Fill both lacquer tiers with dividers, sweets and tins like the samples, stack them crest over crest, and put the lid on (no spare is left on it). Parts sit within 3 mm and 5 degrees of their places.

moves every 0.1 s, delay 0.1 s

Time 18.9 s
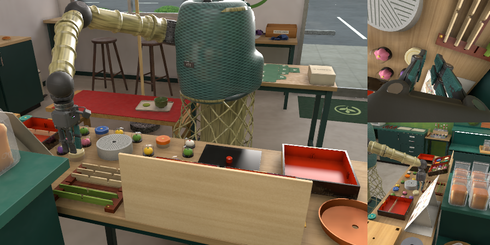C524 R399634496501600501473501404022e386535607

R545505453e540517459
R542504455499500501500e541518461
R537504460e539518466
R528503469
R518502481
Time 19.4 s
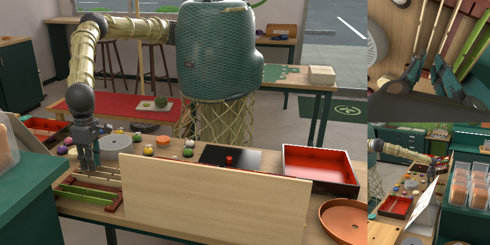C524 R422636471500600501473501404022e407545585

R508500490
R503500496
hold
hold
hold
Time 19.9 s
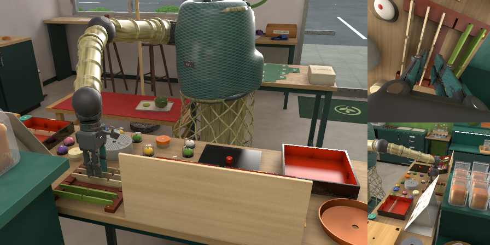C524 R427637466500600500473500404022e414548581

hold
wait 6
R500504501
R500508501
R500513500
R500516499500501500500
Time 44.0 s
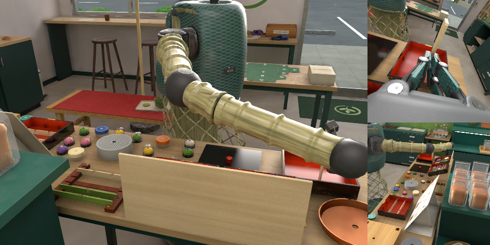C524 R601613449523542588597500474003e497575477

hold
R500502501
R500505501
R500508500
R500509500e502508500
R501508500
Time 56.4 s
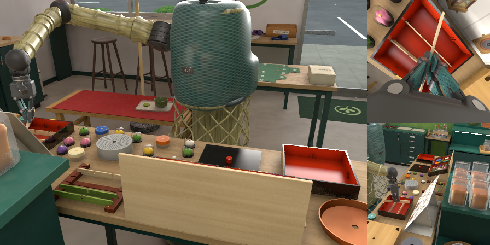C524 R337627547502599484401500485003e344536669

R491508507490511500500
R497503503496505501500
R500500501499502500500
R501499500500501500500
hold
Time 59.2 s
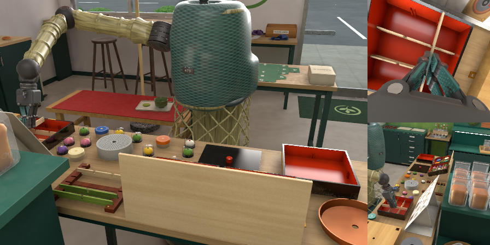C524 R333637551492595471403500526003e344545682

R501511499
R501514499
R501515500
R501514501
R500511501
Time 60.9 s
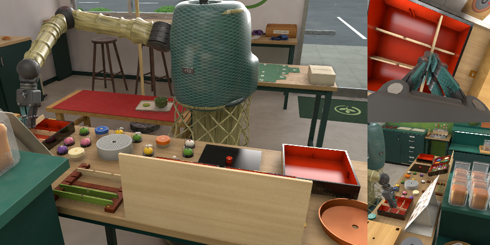C524 R333636552492596472404500527003e344545682

R501484499
R501486499500499500500
R500490499500494500500
R500495500500490500500
R499499500500486500500
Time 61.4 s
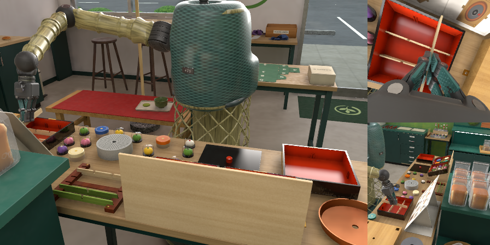C524 R333629551494596471402500521003e345543684

R499500500500484500500
R500500500500487500500
R500500500500492500500
hold
R501499500500499500500
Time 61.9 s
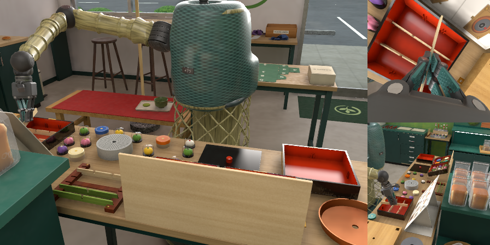C524 R333629551500596471400500500003e345544684

hold
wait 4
R501500499498500500500
R501501499496500500500
R501503500494500500500
R502504500492501500500
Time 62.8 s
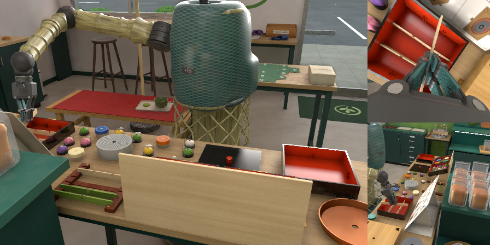C524 R333629551500595468400500500003e345545686

R502503500493501500500
R501501500495501500500
hold
R501500500499500500500
R501500500
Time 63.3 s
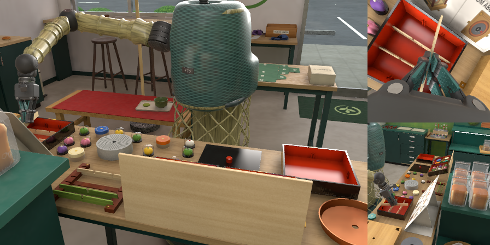C524 R333631551500591459400500501003e346549691

hold
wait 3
R501499499
hold
R501499499
hold
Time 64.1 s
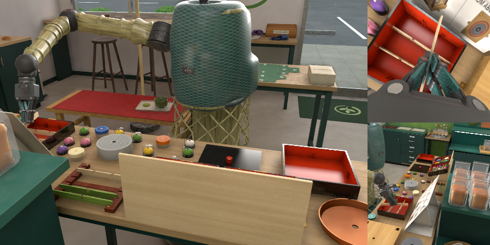C524 R333631551500591458400500501003e346549691

hold
R501504500
R501508500
R501511499500501500500
R501512499500504500500e499503499
R501509500500509500500e499504499
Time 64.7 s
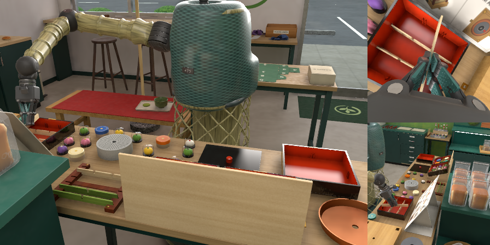C524 R333634551500591458400500501003e345549690

R501505501500514500500
R501503499501517500500
R501501499500515501500
R501501499500510501500
R501503500
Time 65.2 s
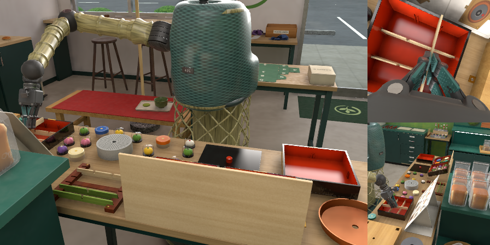C524 R334637551490591459403500525003e345550689

R501508500
R501512500
R500513500
R500513500
R501512501
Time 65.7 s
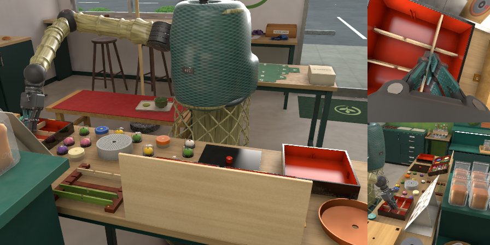C524 R334641551488590459404500528003e345550688

R501510501
hold
hold
R500506501
R500503501
R500497500
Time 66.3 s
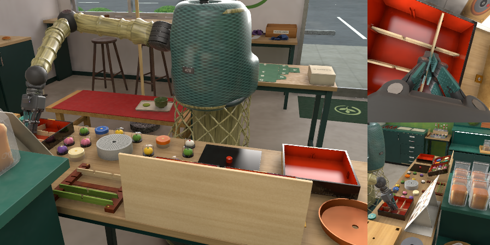C524 R334643551487590458404500528003e345550688

R501490500
R500483501
R501481501
R501481500
R501482499e501501505
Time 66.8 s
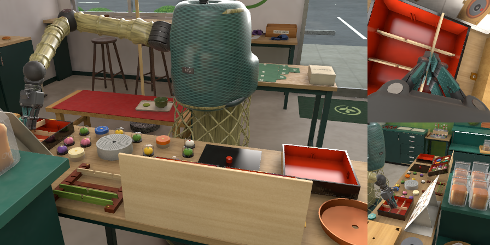C524 R334637551488591460404500528003e345549689

R500484500
R500487500500499500500
R501491499500495500500
R501495498500490500500
R500497499500486500500
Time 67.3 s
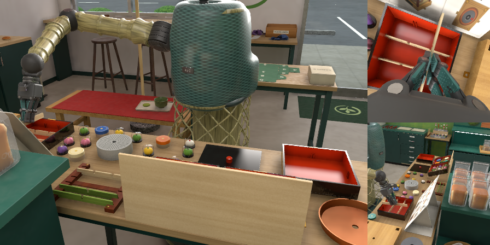C524 R334630551489591460403500525003e346549691

R499499500500484500500
R500499500500487500500
R501499500500492500500
R501500500500496500500
hold
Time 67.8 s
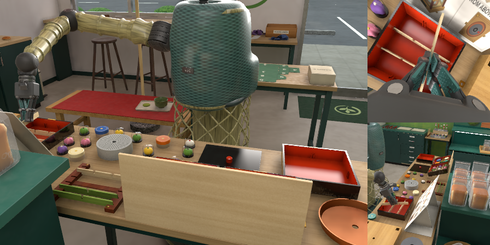C524 R333629551499591458400500502003e346549691

hold
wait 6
R500499500
hold
hold
R501500500
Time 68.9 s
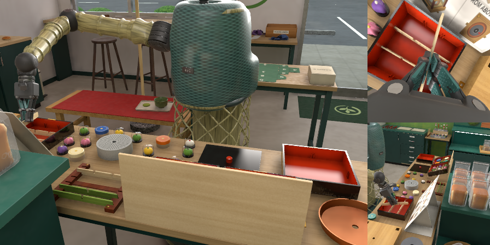C524 R333629551499591458400500501003e346549691

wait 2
R500501501
R500504502
R500508502
R500511501
R500512500500502500500
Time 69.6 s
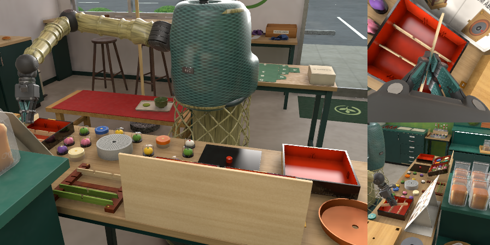C524 R333632552499591458400500501003e346550692

R501512500500504500500
R502508500500509500500
R502504500500515500500
R502501499500516500500
R502501500500514501500e500499498
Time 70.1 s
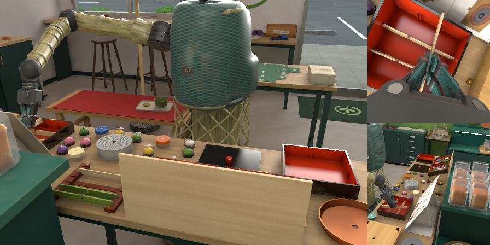C524 R333637552493591459402500518003e345550690

R502502500500509501500
R501504501500504500500
R501507500
R501512500
R501516500
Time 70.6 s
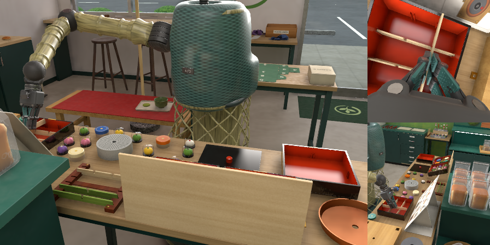C524 R334639552488591461404500528003e345549689

R499515501499500500500
R500510501
R501506501
R501503499
hold
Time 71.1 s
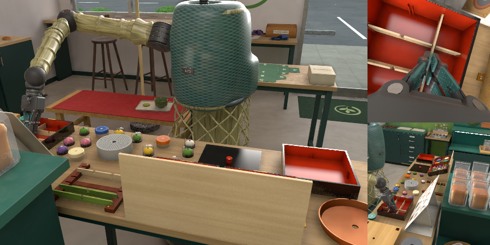C524 R333644552488591460404500529003e345550687

hold
R501502500
R501500500500500500500
hold
hold
hold
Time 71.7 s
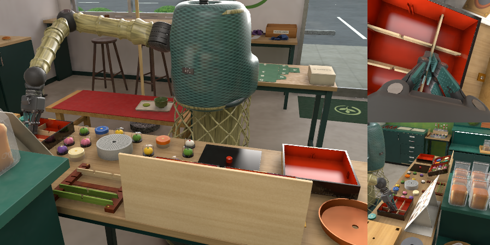C524 R333644552489591461404500529003e345549687

R500499500500500500512
hold
hold
hold
hold
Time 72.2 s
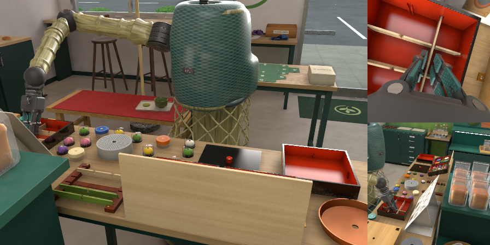C524 R333644552489591461404500529018e345549687

R501494500499500501500
R502487501
R503478508
R503471516
R505470530
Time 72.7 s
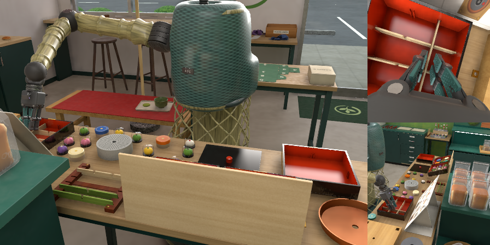C524 R334638554488591460404500529018e346550690

R507474541
R509480549
R509483551
R509485550e527553551
R508485549e529547545
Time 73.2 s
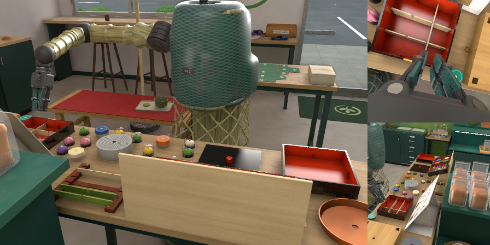C524 R338625578488591460404500529018e355570718

R507487543
R506491529
R503495515
R501498506
hold
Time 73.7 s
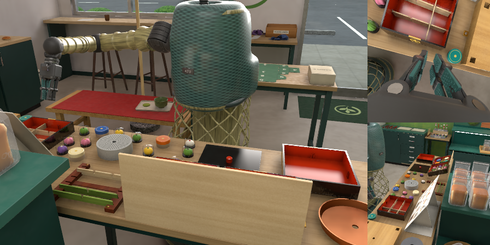C524 R340621594488591460404500529018e366588734

hold
hold
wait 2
R500500499
hold
R501500499
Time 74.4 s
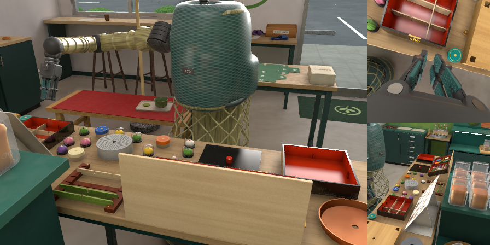C524 R340621594488591460404500529018e366588734

hold
hold
hold
B500500505
B500500514
B500500525
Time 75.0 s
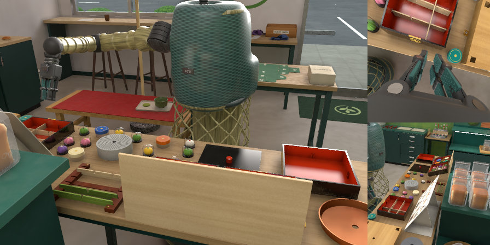C524 R340621593488591460404500529018e366588733

R501499498 B500500535
R501499497 B500500545
B500500554
R502500498500499500500 B500500562
B500500568
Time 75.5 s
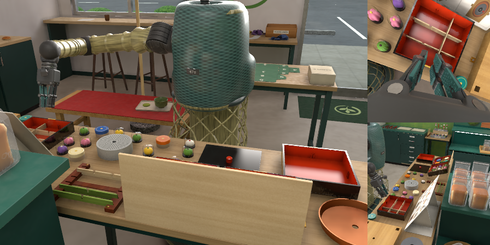C524 R350621567494591459401500515018e355587709

B500500574
B500500577
B500500579
B500500580
B500500580
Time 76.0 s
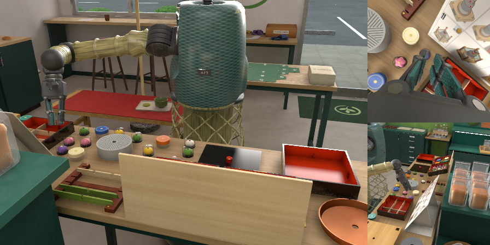C524 R378621521506591459401500486018e344587660

B500500577
R501499500 B500500573
B500500567
B500500561
R500499501 B500500553
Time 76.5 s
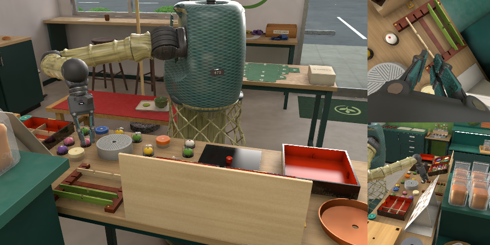C524 R419621485517591462409500459018e348587608

R500499501 B500500544
B500500534
R500499501 B500500524
R499499501 B500500513
R498499502500501500500
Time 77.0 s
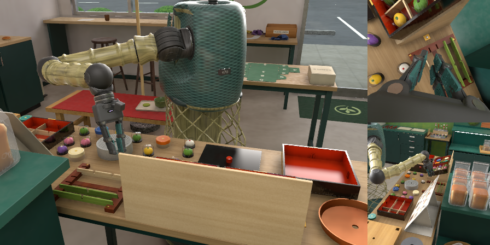C524 R445621470522591465416500446018e355587581

hold
hold
hold
R500501500503497502504
R498504501506494504500
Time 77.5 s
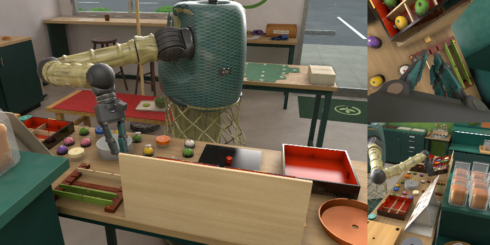C524 R445621470522591465416500446018e356588581

R496508502511489508500
R493512502515484513500
R491515502518480517500
R489517502518478520500
R488519502517477522500
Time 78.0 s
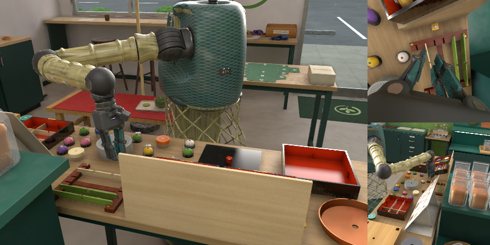C524 R442626471510599490431500428022e358575568

R487519502516477524500
R489517502513479524500
R491513501510481521500
R494508501506486515500
R497505501503492510500
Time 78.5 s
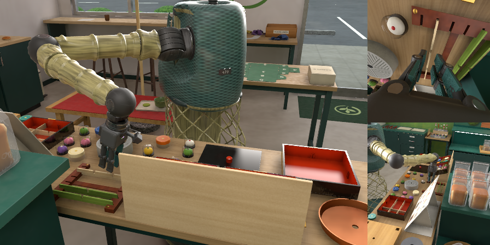C524 R436636471469594512464500407022e368558546

R499502501501496505500
hold
hold
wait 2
R500500501
hold
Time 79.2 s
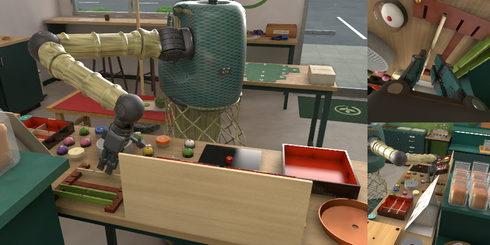C524 R435637472460591512472500404022e371556542

hold
hold
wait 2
R502502500
R505505499500500501500
R504511499
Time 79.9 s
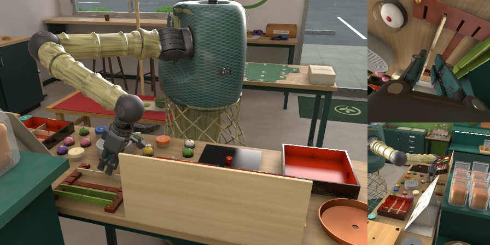C524 R435638472460591512472500404022e371556542

R502515500
R501514501
R501510500500500500478
R501505500
hold
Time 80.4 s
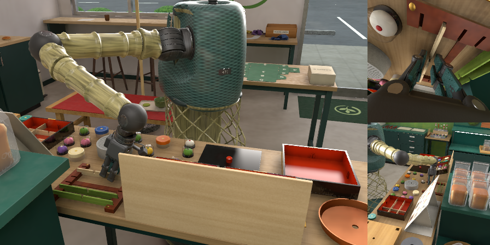C524 R436644471459590512472500404014e373555539

hold
R501498500
R501492500
R501484500
R501471501500500499500
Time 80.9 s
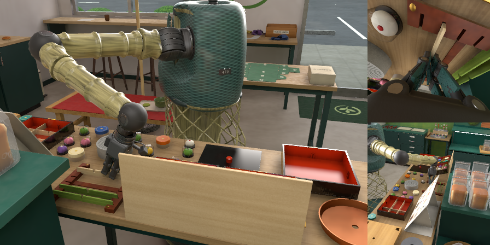C524 R436643471459590512472500404003e373555539

R502462501500502498500
R507460502499505497500
R514464503498508495500
R526471505497511493500e499499501
R537479509496513491500e503495497
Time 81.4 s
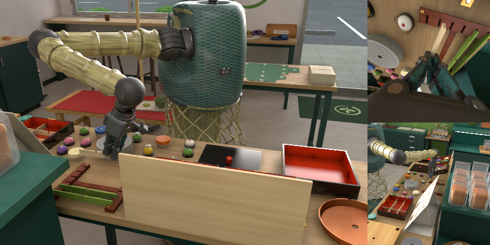C524 R440624472467593512463499407003e370553544

R548487512496514490500e508489491
R558491513495514490500e511487486
R562494513494514490500e514485483
R563496514494514490500e515486482
R562495514493514490500e516487482
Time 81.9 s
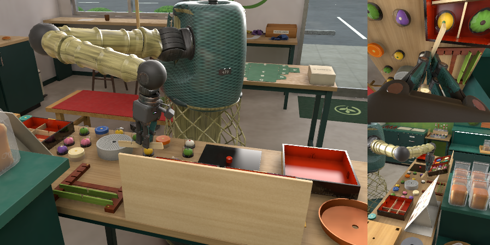C524 R468618478485599509441499419003e375548538

R562495514493514490500e518485481
R563495514492514491500e523483478
R564494514492514492500e526480476
R563495514492514492500e529479475
R563495513491514492500e534478473
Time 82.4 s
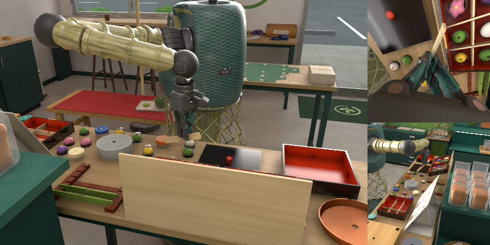C524 R501615486501600497422499437003e387538526

R562495513490513492500e540477472
R563495514490513493500e546474471
R562494514490514494500e553474470
R563495514490514495500e561474469
R562495513490514495500e568474471
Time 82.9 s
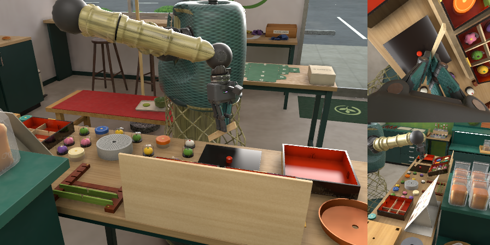C524 R534612493509597478409499459003e410525510

R561495513489513495500e574475475
R561494514489513496500e579475479
R560495514489513497500e583481482
R560495513489513498500e583491483
R559495512489513498500e584493489
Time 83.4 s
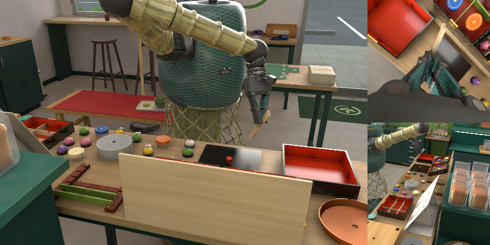C524 R566609500506590457401499484003e451511498

R557495512489512498500e585489498
R556495513490512499500e585488505
R556494513490512500500e585490511
R556494513489513501500e584494516
R554494512489512501500e580497521
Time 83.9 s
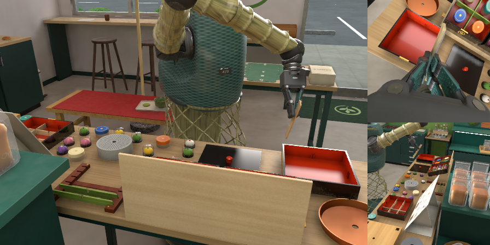C524 R597606506495580441400499508003e497507497

R548495511490511501500e570499523
R537496509492509501500e553500520
R523497506495506500500e534501514
R512498502497503500500e517500507
R504499500
